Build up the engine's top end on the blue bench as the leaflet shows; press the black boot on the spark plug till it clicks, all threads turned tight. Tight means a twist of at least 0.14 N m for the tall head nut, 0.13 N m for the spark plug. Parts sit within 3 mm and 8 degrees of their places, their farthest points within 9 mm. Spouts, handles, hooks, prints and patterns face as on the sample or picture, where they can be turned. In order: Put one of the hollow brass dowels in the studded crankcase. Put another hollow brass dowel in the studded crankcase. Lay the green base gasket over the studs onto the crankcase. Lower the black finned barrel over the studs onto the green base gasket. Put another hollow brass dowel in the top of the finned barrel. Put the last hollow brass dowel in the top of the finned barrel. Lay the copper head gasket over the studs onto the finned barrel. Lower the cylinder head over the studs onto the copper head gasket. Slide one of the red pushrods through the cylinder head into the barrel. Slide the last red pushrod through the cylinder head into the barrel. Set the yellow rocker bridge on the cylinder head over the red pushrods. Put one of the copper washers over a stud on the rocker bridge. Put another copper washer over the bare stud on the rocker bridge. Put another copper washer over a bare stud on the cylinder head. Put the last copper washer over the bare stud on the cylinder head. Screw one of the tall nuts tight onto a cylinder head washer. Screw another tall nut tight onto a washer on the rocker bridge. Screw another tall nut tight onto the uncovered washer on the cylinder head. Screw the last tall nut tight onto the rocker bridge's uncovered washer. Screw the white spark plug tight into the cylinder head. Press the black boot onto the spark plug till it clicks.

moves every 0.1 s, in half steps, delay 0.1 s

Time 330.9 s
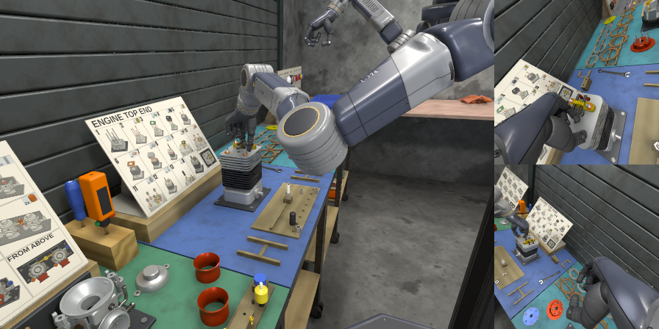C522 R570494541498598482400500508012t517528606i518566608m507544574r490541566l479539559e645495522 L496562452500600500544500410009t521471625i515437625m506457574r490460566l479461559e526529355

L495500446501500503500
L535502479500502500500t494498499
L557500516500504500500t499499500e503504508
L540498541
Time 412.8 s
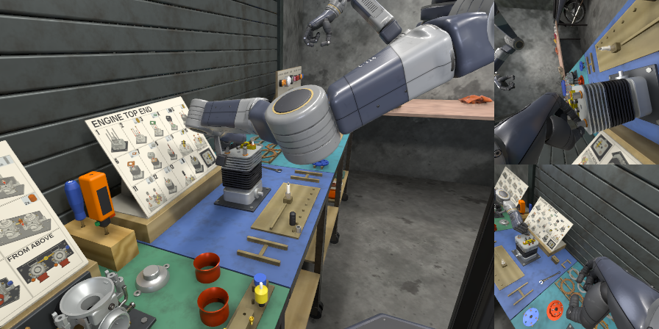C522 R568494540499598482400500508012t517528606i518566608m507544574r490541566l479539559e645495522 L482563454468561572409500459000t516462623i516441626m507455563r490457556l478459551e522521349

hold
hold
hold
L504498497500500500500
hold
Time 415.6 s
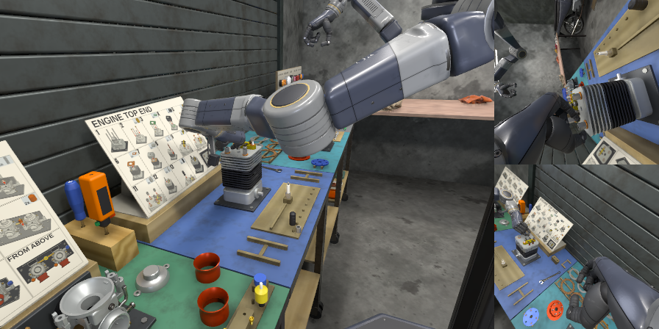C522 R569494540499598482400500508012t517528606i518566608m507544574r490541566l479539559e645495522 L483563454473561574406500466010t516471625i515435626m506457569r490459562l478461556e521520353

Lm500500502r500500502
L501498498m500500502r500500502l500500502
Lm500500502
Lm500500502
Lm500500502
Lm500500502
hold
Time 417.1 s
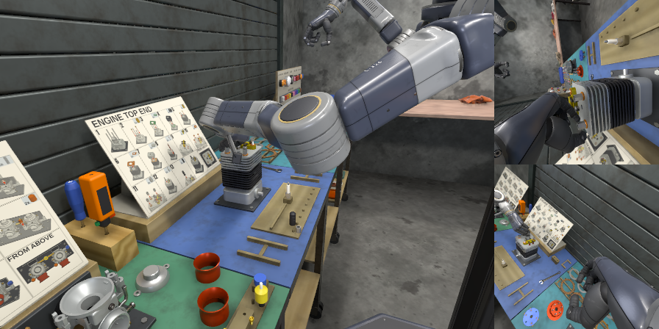C522 R569493540499598482400500508012t517528606i518566608m507544574r490541566l479539559e645495522 L483563455452562562421500439010t516471625i515435626m507457574r490459566l478461559e523523343

L504500500500466500500
L504498500500466500500e483460490
L503498499502468501500
L503498499502474501500e477442507
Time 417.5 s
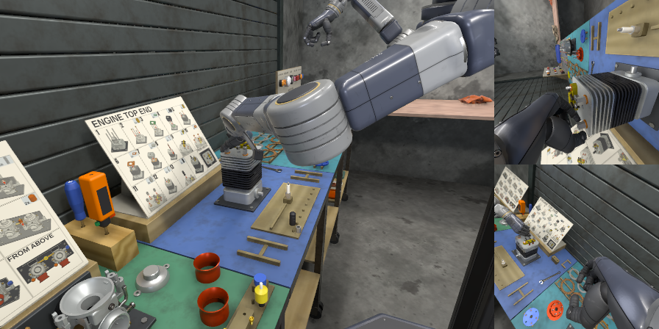C522 R569493540499598482400500508012t517528606i518566608m507544574r490541566l479539559e645495522 L483563455437562547439499420010t516471625i515435626m507457574r490459566l478461559e522518339

L506498501501480498500e485460508
L506498501501482498500
L507500503501478498500e515546505
L505498503500472500500
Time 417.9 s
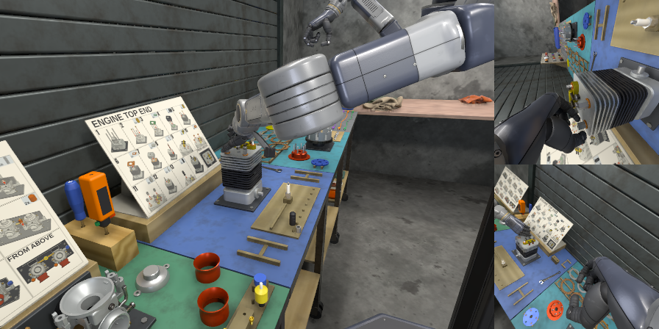C522 R569494540499598482400500508012t517528606i518566608m507544574r490541566l479539559e645495522 L483564455431562537453500412010t516471625i515435626m507457574r490459566l478461559e519510340

L500496500501468503500
L498498499501464503500
L500498500500466500500
L500498500500468500500
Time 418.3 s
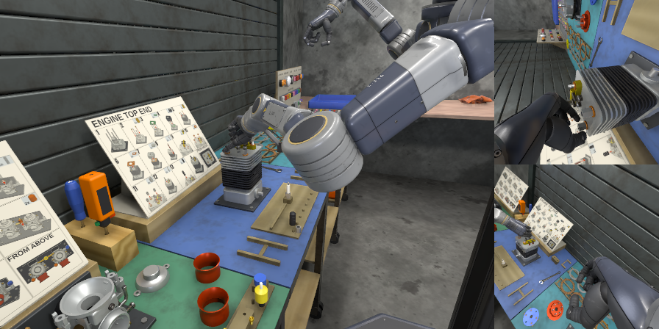C522 R569493540499598482400500508012t517528606i518566608m507544574r490541566l479539559e645495522 L483564455424562519476500403010t515471625i515435626m507457574r490459566l478461559e528530343

L500498500499474502500
L501498498499482502500
L499498497501490503500
L501498498
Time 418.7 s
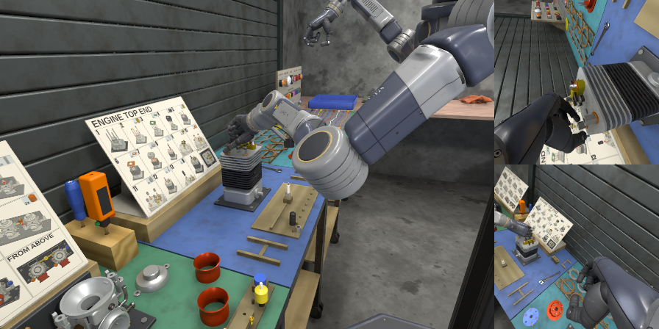C522 R569494540499598482400500508012t517528606i518566608m507544574r490541566l479539559e644495522 L483563455421562505493500400010t515471625i515435626m507457574r490459566l478461559e533537350

hold
L502500496500500500500
hold
L501498498
Lt499495500i500506500
Lt499494500
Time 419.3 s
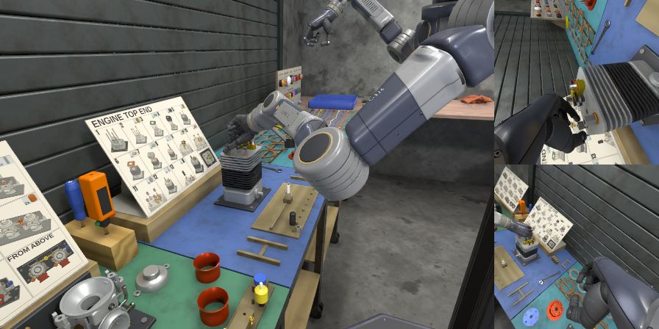C522 R569494540499598482400500508012t517528606i518566608m507544574r490541566l479539559e644495522 L483563455421561505494500400010t515471625i515435626m507457574r490459566l478461559e533538351

Lt500494500i501507500
Lt500494500i501507500
Lt500498499i500503499
Lt502483494i503518493m500500499r500500499l501500499
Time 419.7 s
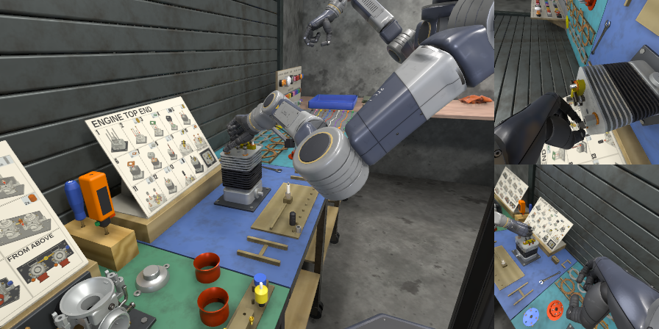C522 R569493540499598482400500508012t517528606i518566608m507544574r490541566l479539559e644495522 L483563455421561505494500400002t515466625i516441627m507457574r490459566l478461559e533538351

Lt504467484i506532482m500500497r500500497l501500497
Lt506457475i509541473
Lt506459476m500500497r500500497
Lt506459476m500500497r500500497l501499498
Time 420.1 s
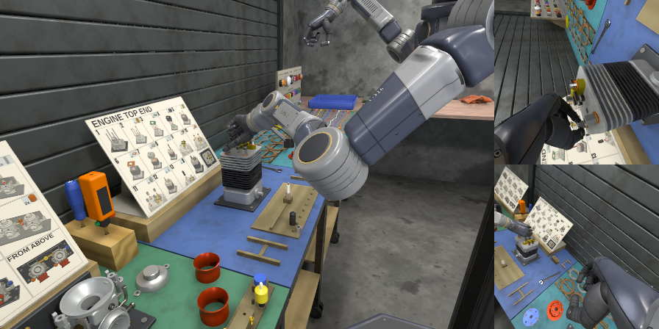C522 R568494540499598482400500508012t517528606i518566608m507544574r490541566l479539559e644495522 L482563455421561505494500400000t515464624i516443625m507457571r490459563l479461557e533538351

Lm500500497l501499498
Lm500500497r500500497l500499498
hold
L507498499500502500500m500500497r500499497l500500498
L506498496500516500500
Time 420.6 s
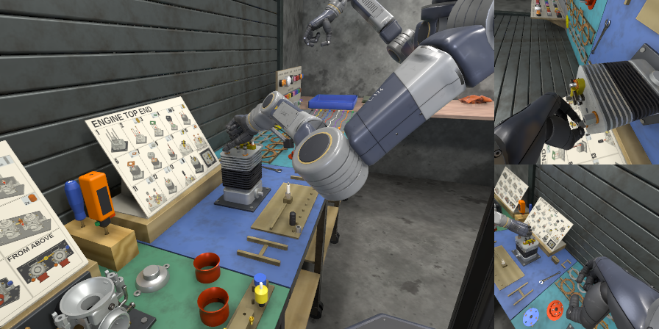C522 R568494540499598482400500508012t517528606i518566608m507544574r490541566l479539559e645495522 L482563455421561505494500400000t515463624i516443625m507457568r490459560l479460554e533538350

L507498495500530500500t507460477m500500497r500499497l500499498
L507498495500536500500
L509498495499536497500
L512498494499536497500i509540474m500499498r499499499l500499499
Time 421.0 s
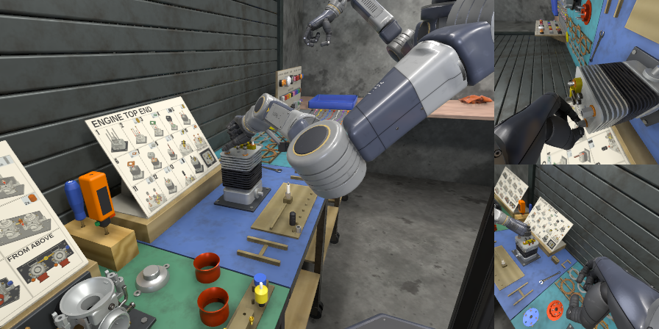C522 R568494540499598482400500508012t517528606i518566608m507544574r490541566l479539559e645495522 L482563455423561519476500403000t515462623i516443625m507457565r490458557l478459552e529532344

L514498493501536498500
L519500493501530498500
L515498492498520499500e468412507
L513500491498516499500e483448507
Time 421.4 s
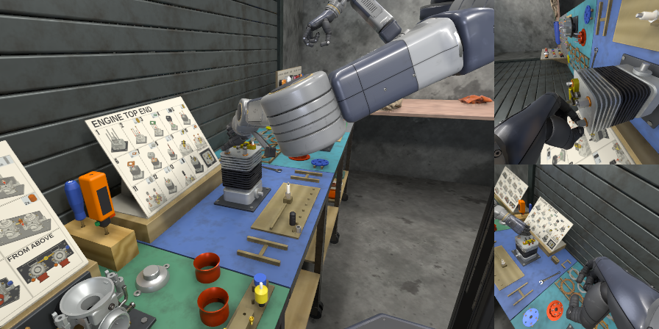C522 R568494540499598482400500508012t517528606i518566608m507544574r490541566l479539559e645495522 L482564455430561537453500412000t515461623i516444625m507456563r490458556l478458551e520512339

L513500491498518499500t506464479m500499500r500499500e496484500
L513498491498526499500e514542489
L514498489501534498500e528582489
L512498488501538498500e529576500
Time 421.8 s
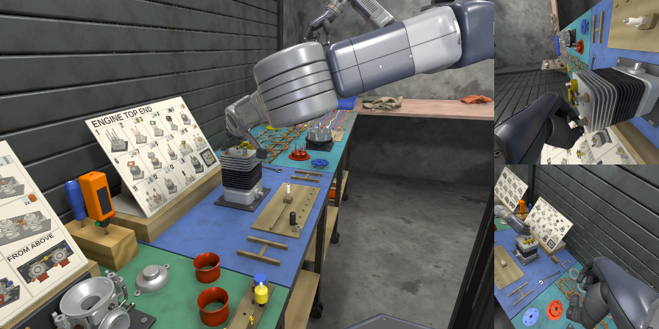C522 R569494541499598482400500508012t517528606i518566608m507544574r490541566l479539559e645496522 L481563455435561545442499419000t516460623i516444625m507455563r490457556l478458551e518509339

L513498486501540498500e517548515
L513500486501540498500
L513498486500538500500t504465480
L515498487498526499500
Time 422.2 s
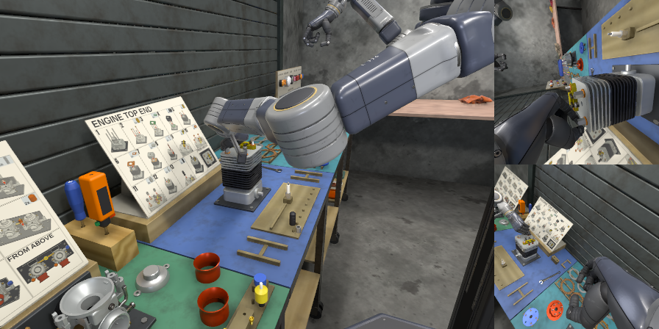C522 R568494541499598482400500508012t517528606i518566608m507544574r490541566l479539559e645495522 L481563455450561561422500437000t516460623i516442625m507455563r490457556l478458551e522520342

L516498485499512497500t505464478
hold
L518498486
L505496494500500500500
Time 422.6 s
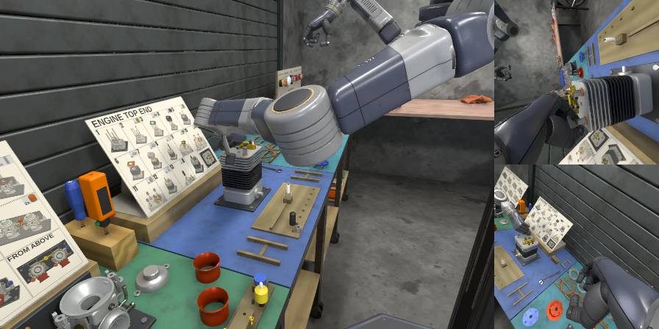C522 R568494541499598482400500508012t517528606i518566608m507544574r490541566l479539559e645495522 L481563456456561566417500445000t516459623i516443625m507455563r490457556l478458551e522520345

hold
hold
hold
L502498496500500500500
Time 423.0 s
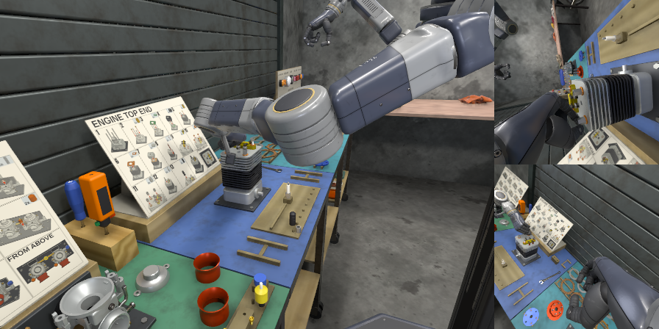C522 R569494540499598482400500508012t517528606i518566608m507544574r490541566l479539559e645495522 L481563456455561566417499444000t516458622i516443625m507455563r490457556l478458551e522521345

hold
Lt506470481i508536476
Lt509478486i507530480
Li507527481
